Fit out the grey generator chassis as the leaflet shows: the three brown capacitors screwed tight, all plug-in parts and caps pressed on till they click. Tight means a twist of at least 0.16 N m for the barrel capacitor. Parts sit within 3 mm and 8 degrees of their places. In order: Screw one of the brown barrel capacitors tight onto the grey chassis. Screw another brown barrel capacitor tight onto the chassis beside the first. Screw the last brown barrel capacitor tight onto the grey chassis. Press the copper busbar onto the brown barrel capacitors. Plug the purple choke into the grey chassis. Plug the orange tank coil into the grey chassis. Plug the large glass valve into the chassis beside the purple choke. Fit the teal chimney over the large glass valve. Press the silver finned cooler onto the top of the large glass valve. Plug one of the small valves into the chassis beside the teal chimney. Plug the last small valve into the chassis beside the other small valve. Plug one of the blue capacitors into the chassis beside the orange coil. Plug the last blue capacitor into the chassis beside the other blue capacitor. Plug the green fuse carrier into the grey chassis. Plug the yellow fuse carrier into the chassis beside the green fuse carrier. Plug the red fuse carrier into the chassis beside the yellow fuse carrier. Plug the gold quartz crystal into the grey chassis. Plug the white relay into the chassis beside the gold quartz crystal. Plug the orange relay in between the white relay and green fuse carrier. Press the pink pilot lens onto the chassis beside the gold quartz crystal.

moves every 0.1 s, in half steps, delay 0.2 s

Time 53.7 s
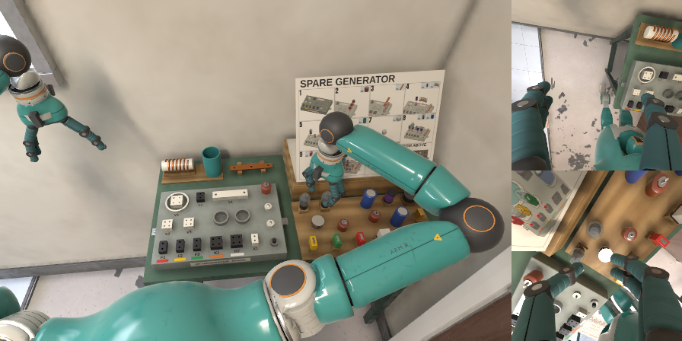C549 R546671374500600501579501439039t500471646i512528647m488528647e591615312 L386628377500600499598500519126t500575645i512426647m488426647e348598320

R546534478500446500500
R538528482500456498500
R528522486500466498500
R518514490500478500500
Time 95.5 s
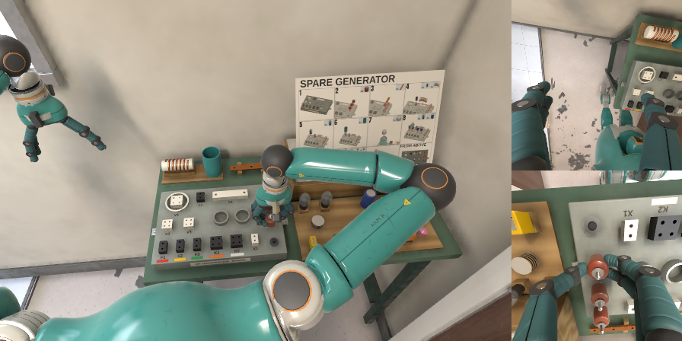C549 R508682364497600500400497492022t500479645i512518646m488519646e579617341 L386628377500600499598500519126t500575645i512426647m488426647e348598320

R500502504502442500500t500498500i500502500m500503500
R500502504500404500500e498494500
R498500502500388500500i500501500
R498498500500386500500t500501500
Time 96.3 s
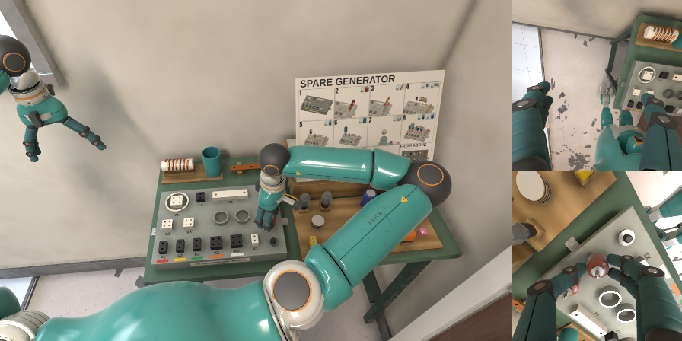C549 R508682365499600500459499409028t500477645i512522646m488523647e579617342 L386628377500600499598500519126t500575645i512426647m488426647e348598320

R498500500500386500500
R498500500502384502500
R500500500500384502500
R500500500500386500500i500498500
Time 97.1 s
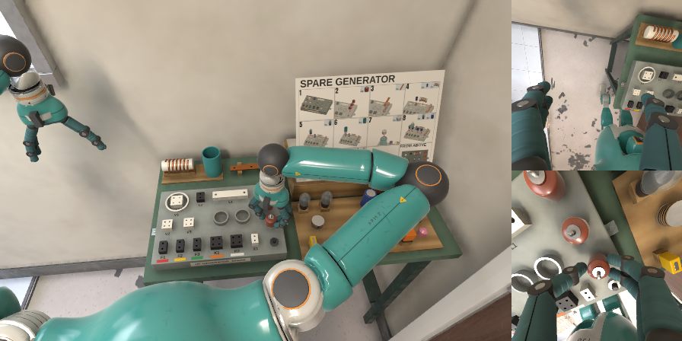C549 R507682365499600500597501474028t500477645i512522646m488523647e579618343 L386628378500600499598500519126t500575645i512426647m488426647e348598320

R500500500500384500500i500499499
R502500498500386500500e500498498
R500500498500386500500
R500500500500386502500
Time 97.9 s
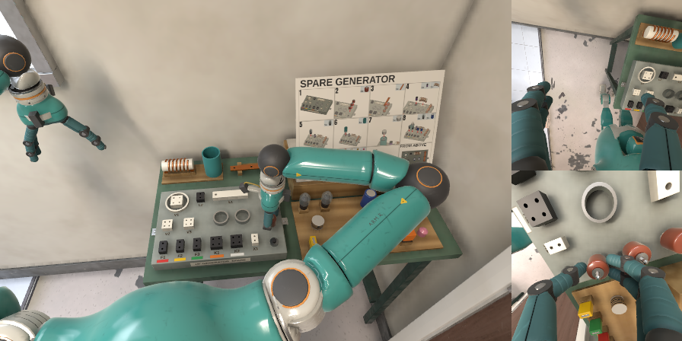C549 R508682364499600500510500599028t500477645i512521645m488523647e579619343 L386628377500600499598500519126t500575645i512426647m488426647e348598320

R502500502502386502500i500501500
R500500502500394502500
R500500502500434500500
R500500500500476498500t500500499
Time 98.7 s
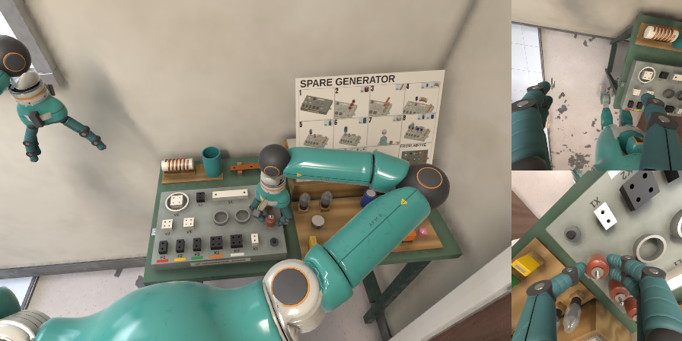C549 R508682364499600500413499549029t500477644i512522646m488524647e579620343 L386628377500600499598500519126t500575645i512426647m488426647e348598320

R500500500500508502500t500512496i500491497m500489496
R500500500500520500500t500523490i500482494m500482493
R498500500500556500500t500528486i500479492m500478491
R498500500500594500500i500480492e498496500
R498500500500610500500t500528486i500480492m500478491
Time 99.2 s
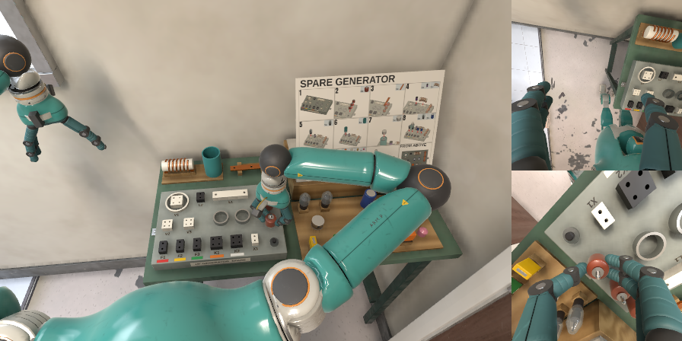C549 R508682364498600500417499555023t500480644i512519645m488520645e580620342 L386628377500600499598500519126t500575645i512426647m488426647e348598320

R498498500500614500500t500527487m500479492
R498498500500614500500t500526488i500481493
R498500500498614500500e498492500
R498500500498616500500
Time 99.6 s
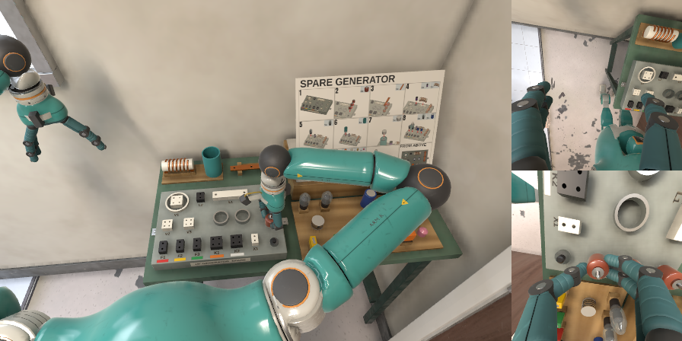C549 R508682364498600501479499598021t500480644i512518645m488519645e580619342 L386628377500600499598500519126t500575645i512426647m488426647e348598320

R498500500500616500500t500524489i500482493m500480493
R498500500500614500500m500481493
R498500502498614500500t500523490i500483494
R498500502498614502500t500522490m500482493
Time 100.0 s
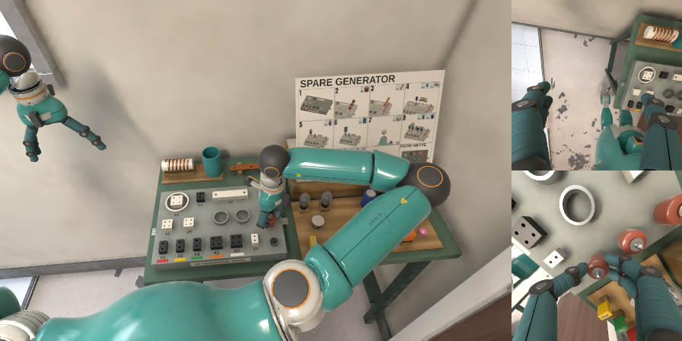C549 R507682364499600501569500572021t500480644i512519645m488519646e579619343 L386628377500600499598500519126t500575645i512426647m488426647e348598320

R498500502500614502500t500522491e498494498
R498500502500614500500t500521491i500484494m500482494
R498500502498616500500
R500500500498616502500t500520491m500483494
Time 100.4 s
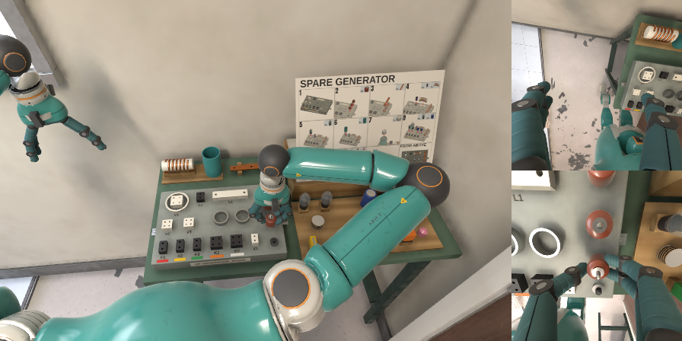C549 R507682365498600501600502495022t500480644i512519645m488520646e579618343 L386628377500600499598500519126t500575645i512426647m488426647e348598320

R500500500500614502500
R500500500500614500500t500519492i500485495e498492498
R500500500500614500500
R500500500500614500500m500484494
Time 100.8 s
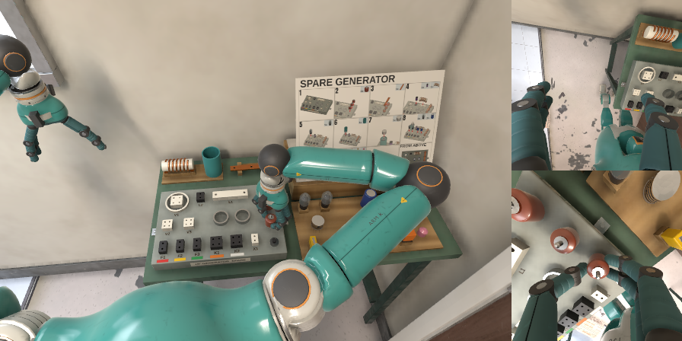C549 R508682365498600500561501420022t500480644i512519645m488520646e579618342 L386628378500600499598500519126t500575645i512426647m488426647e348598320

R500500500500616502500
R500500500500614502500
R500500500500614500500
R500500500498616500500e500494498
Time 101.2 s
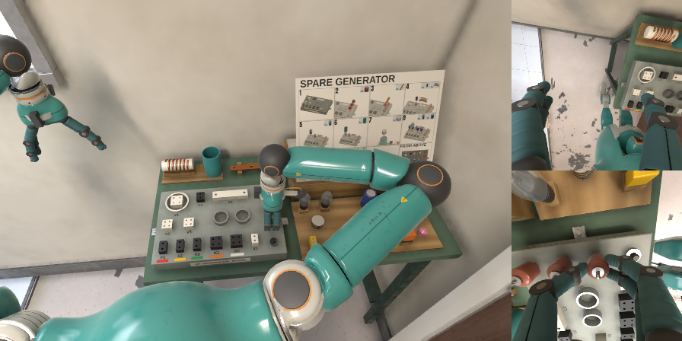C549 R508682365498600501479500402022t500480644i512519645m488519646e579618342 L386628377500600499598500519126t500575645i512426647m488426647e348598320

R500500500498616500500
R498500498500616500500
R498500498500606500500
R498500500500566500500
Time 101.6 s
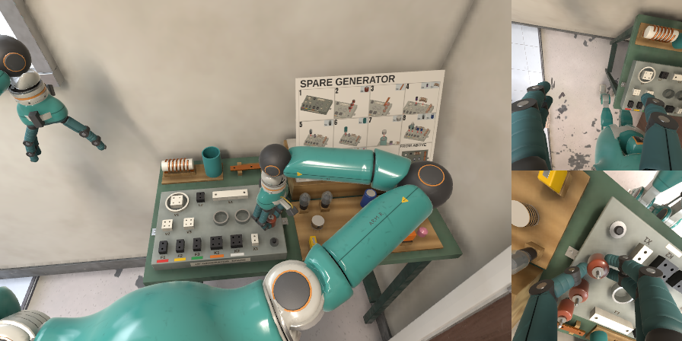C549 R508682365498600500417499444022t500480644i512519645m488519646e579617342 L386628377500600499598500519126t500575645i512426647m488426647e348598320

R498500500500524500500t500518492i500487495m500485495
hold
hold
Rt500514495i500490497m500489497
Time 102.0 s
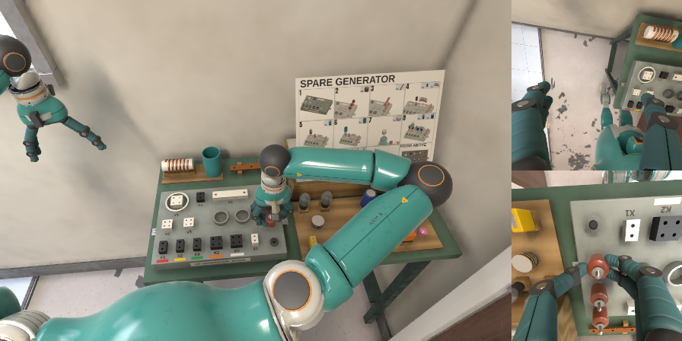C549 R508682364499600500400499492022t500480644i512519645m488519646e579617342 L386628377500600499598500519126t500575645i512426647m488426647e348598320

R500498500500496500500t500505498i500497499m500496499
R500498502500490500500t500499500i500501500m500501500
R498500502500478500500t500498500i500502500m500502500
R498500502502442500500
R500500502502406500500i500501500e500496498
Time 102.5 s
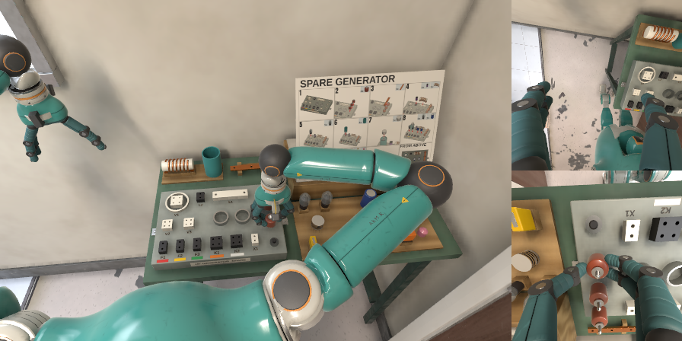C549 R508682364498600500401498489024t500478645i512520646m488520646e579617342 L386628377500600499598500519126t500575645i512426647m488426647e348598320

R500500500500388500500
R498500500500386500500
R500500502500386500500
R500500502502386500500
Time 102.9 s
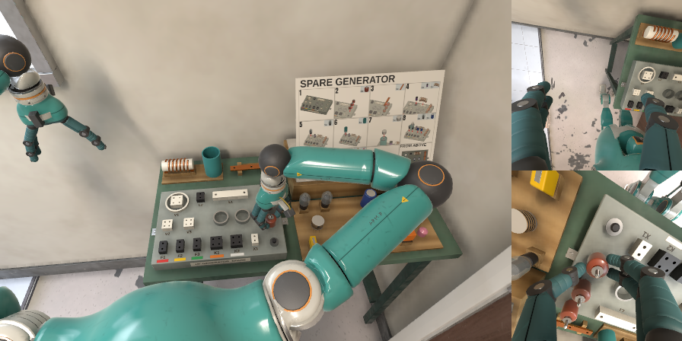C549 R508682365498600500433499426028t500477645i512522646m488521646e579617342 L386628377500600499598500519126t500575645i512426647m488426647e348598320

R498500500502386500500e498496500
R498500500502386500500
R498500500500384500500
R500500500500386498500i500498499
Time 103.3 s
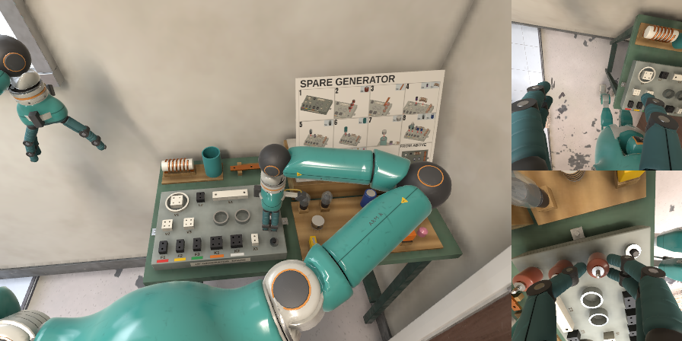C549 R507682365498600501512501401028t500477645i512522646m488522646e579617342 L386628377500600499598500519126t500575645i512426647m488426647e348598320

R498500500502386500500
R498500498502386500500e500500500
R500500498502386500500i500497499
R500500500500384500500
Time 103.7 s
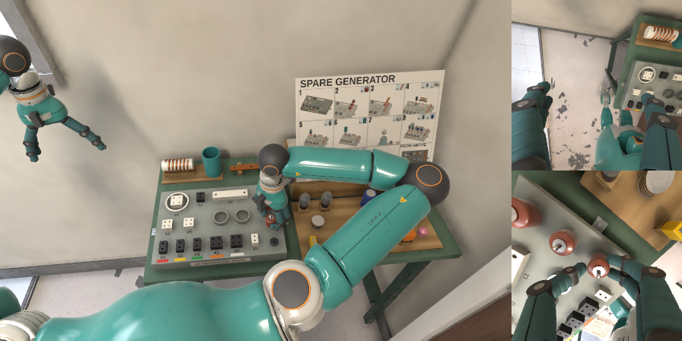C549 R507682365498600500577502437028t500477645i512522646m488522646e579618343 L386628377500600499598500519126t500575645i512426647m488426647e348598320

R500500500500384500500m500500499e498498500
R500500498500386500500
R500500498502386500500
R500500498502384500500
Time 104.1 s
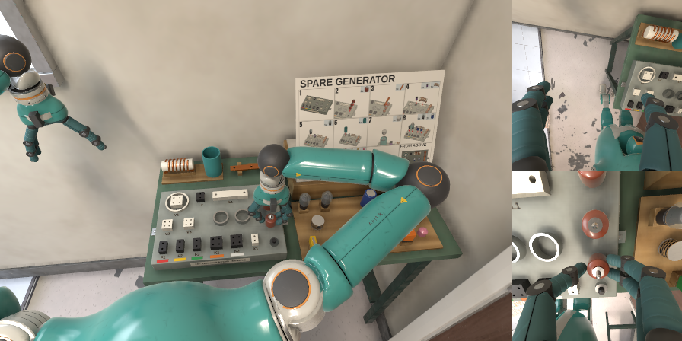C549 R507682364498600500598502518028t500477645i512521645m488522646e579618343 L386628377500600499598500519126t500575645i512426647m488426647e348598320

R500500500500386500500
R500500500500386500500i500498500e502498498
R502500498500384500500i500499500
R502500498502386500500i500500501
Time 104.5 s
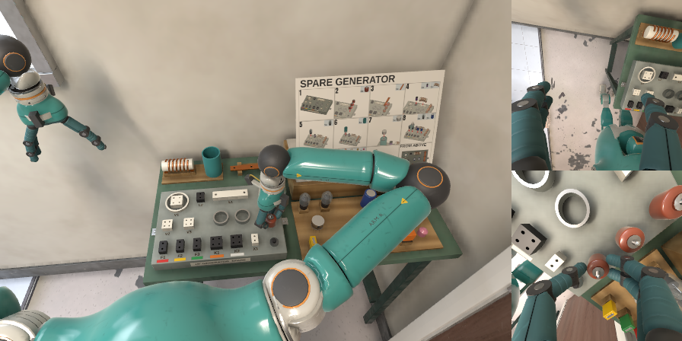C549 R507682364498600500541500591027t500477645i512521645m488522645e579619342 L386628377500600499598500519126t500575645i512426647m488426647e348598320

R502500500502386500500
R502500500500384498500i500501500
R502500502500386498500e498498502
R500502502500394500500m500500501
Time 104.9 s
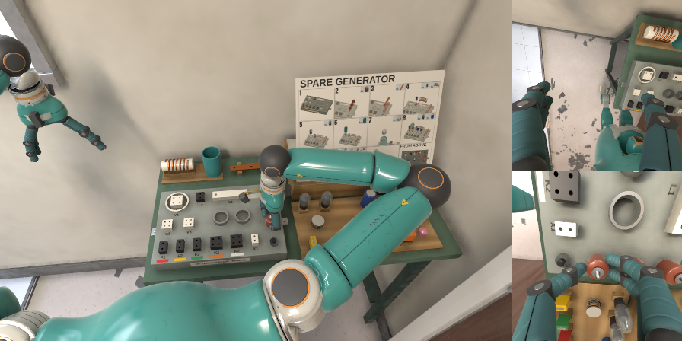C549 R508682364498600501457498590027t500477645i512521646m488522645e580620342 L386628377500600499598500519126t500575645i512426647m488426647e348598320

R500500500500434500500
R500500500500476500500
Rt500501500
hold
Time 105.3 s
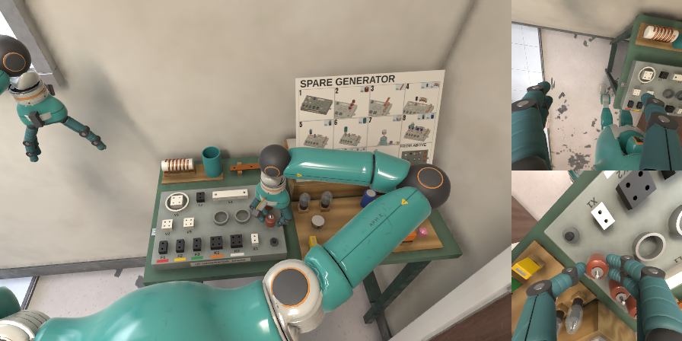C549 R508682364499600500413499550028t500477645i512521645m488522646e580620342 L386628377500600499598500519126t500575645i512426647m488426647e348598320

Rt500498501i500498501m500497500
Rt500506499i500497500m500495499
R500500500502504500500t500518493i500487496m500486495
R502500500502508500500t500530486i500479491m500478491
R500500500500520500500t500529485i500479491m500477490
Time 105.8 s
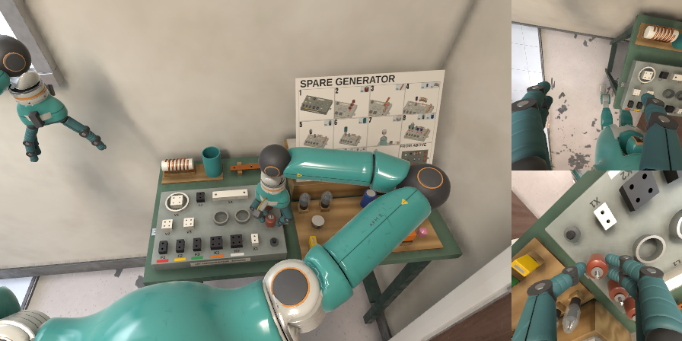C549 R508682364498600500413499548025t500478645i512520646m488520646e580620342 L386628377500600499598500519126t500575645i512426647m488426647e348598320

R500500500498556500500t500527487i500480492m500477491
R498500500500594500500t500525489i500481493m500479492
R498500500500612500500t500523490i500482494m500480493e498494500
R498500500500614500500t500522490i500483494m500481493
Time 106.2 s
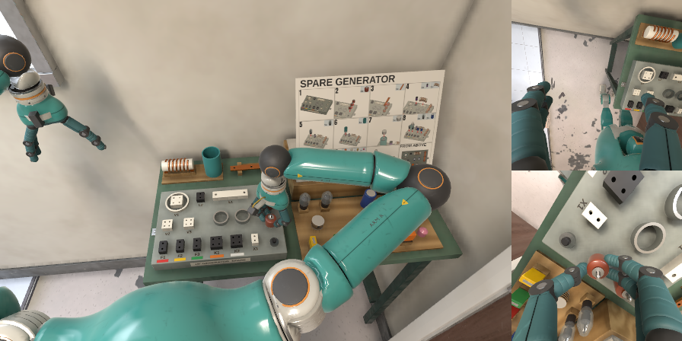C549 R508682364499600501440499580021t500480644i512518645m488519645e580620342 L386628377500600499598500519126t500575645i512426647m488426647e348598320

R498500500498614502500i500484494
R498500500498614502500t500520492i500485495m500483494
R498500500500616500500i500486495
R498500500500616500500t500519492m500484494e496494502
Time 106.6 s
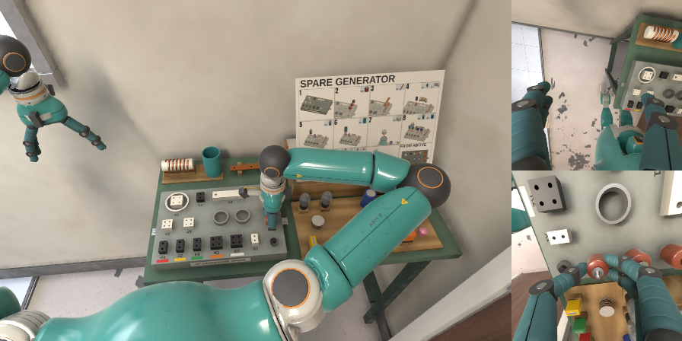C549 R508682364498600501521500598022t500480644i512518645m488519646e580619342 L386628377500600499598500519126t500575645i512426647m488426647e348598320

R498500500498614500500t500518493m500484495
R498500500498614502500i500487495m500485495
R498500500500614502500
R498500500500614500500
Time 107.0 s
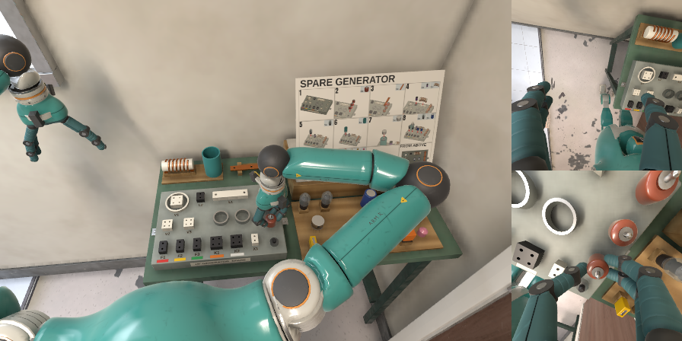C549 R507682364499600501583501556022t500480644i512518646m488519646e579619343 L386628377500600499598500519126t500575645i512426647m488426647e348598320

R498500500498616500500t500517494i500487496e498494500
R500500500498616502500t500516494i500488496m500485495
R500500500500614502500m500486495
R500500500500614500500t500515494
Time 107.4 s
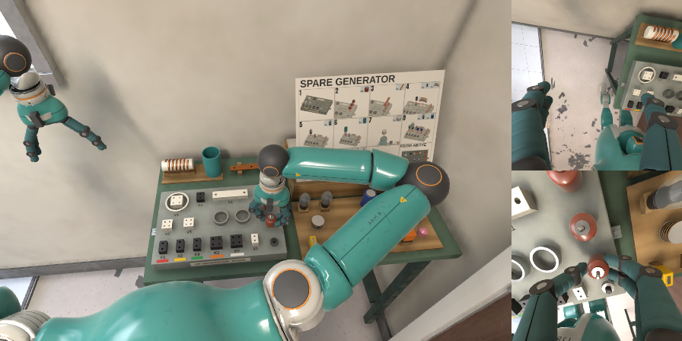C549 R508682365499600500593502463022t500480645i512519646m488519646e579618342 L386628378500600499598500519126t500575645i512426647m488426647e348598320

R500500500500614500500i500489497m500487496
R500500500500616502500t500514495e498496498
R500500500500616502500i500490497m500488496
R500500500500614502500
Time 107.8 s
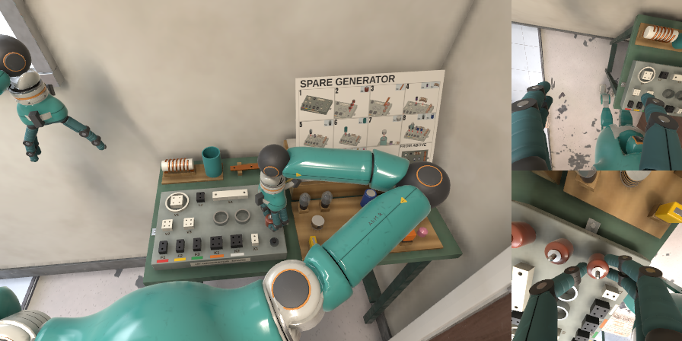C549 R508682365499600501532501405022t500480645i512519646m488519646e579618342 L386628377500600499598500519126t500575645i512426647m488426647e348598320

R500500500498614500500t500513495
R500500500498614500500i500491497m500489496e498494500
R500500500500616500500t500512496m500489497
R500500500500616500500
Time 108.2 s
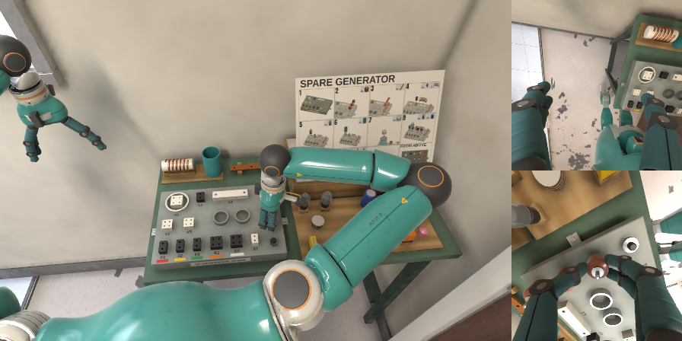C549 R508682365499600500458500409022t500479645i512519646m488520646e579618342 L386628377500600499598500519126t500575645i512426647m488426647e348598320

R500500500500616500500
R500500500500606500500i500492498m500490497
R500500500500566500500t500511496
R500500502500524500500i500493498m500491497
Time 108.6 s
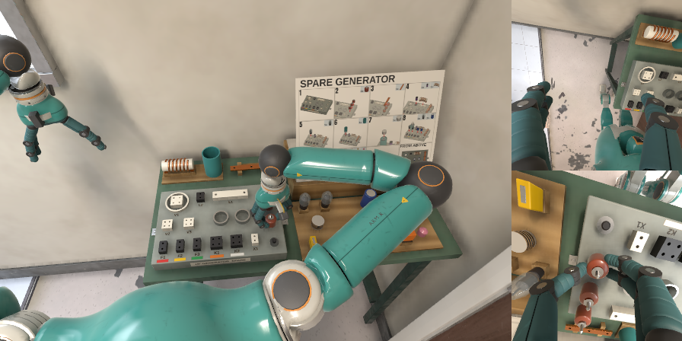C549 R508682364499600500402499481023t500479645i512519646m488519646e579617342 L386628377500600499598500519126t500575645i512426647m488426647e348598320

Rt500510496
hold
Rt500507497i500495498m500493498
Rt500503499i500498499m500498499
R500502502500496500500t500499500i500501500m500501500
R500502502500490500500t500498500i500502500m500502500
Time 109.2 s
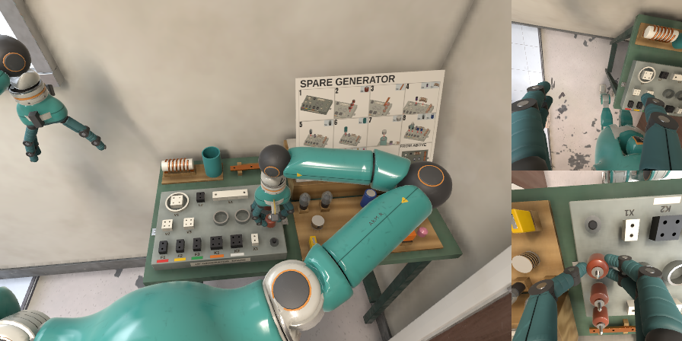C549 R508682364499600500400499492024t500478645i512519646m488520646e579618342 L386628377500600499598500519126t500575645i512426647m488426647e348598320

R500500502500480500500t500497500i500503500m500503500e500494498
R500500502500446500500t500498500
R500500500502412500500
R500502500500398500500
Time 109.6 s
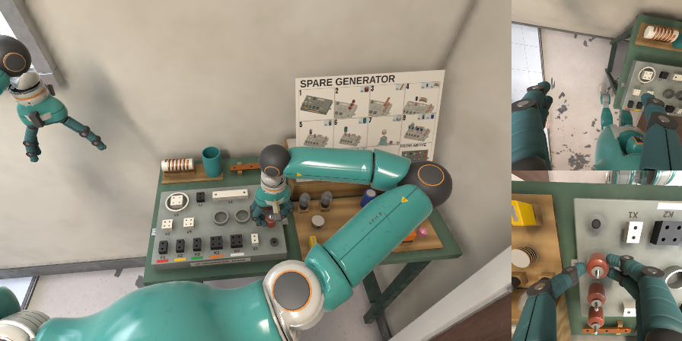C549 R508682365498600500404499471029t500476645i512522646m488523646e579617342 L386628377500600499598500519126t500575645i512426647m488426647e348598320

R500500500500394500500i500501500
R498500500500392500500m500501500e500496500
R498500500502392500500i500502500
R498500502502392500500
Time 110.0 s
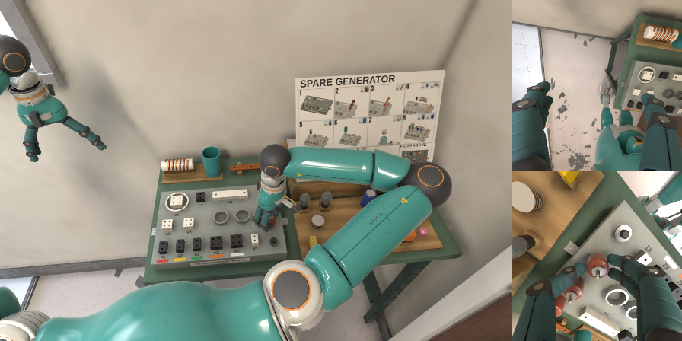C549 R508683365498600500453499412031t500475645i512523646m488523646e579617342 L386628377500600499598500519126t500575645i512426647m488426647e348598320

R500500500500394498500
R500500500500394500500
R498500500500394500500
R498500500502392500500t500499500e498496500
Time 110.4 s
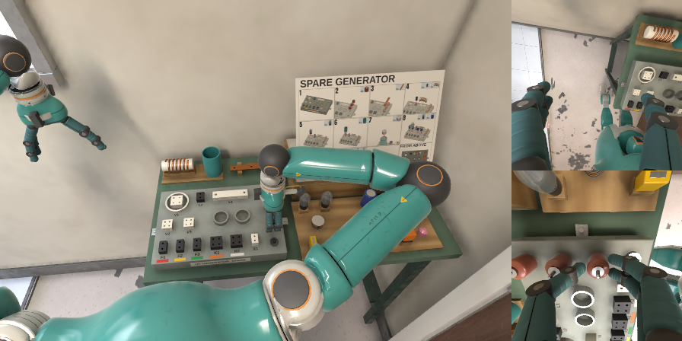C549 R508683365499600500522501402032t500475645i512524646m488524646e579618342 L386628377500600499598500519126t500575645i512426647m488426647e348598320

R498500498502392500500
R500500498502394500500
R500500498500394500500
R500500500500394500500
